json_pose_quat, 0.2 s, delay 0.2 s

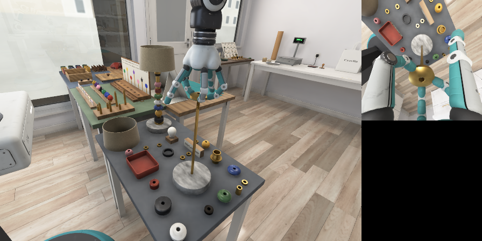R 590 -142 345, -1 0 -100, 5 -100 0, 46, tips 0 -31 133, 95 -31 143, 19 25 133, -18 25 133, -94 -30 144. Base. Camera 257 -503 528, 52 71 -48, 81 -58 4
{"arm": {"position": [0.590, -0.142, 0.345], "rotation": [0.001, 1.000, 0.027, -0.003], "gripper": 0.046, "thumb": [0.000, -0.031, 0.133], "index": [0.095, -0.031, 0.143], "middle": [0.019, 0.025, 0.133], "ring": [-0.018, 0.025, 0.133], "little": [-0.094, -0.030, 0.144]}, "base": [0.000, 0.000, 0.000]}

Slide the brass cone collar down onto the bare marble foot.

{"arm": {"position": [0.590, -0.141, 0.331], "rotation": [0.001, 1.000, 0.027, -0.002], "gripper": 0.031, "thumb": [0.000, -0.022, 0.127], "index": [0.099, -0.033, 0.140], "middle": [0.014, 0.018, 0.130], "ring": [-0.014, 0.018, 0.130]}}
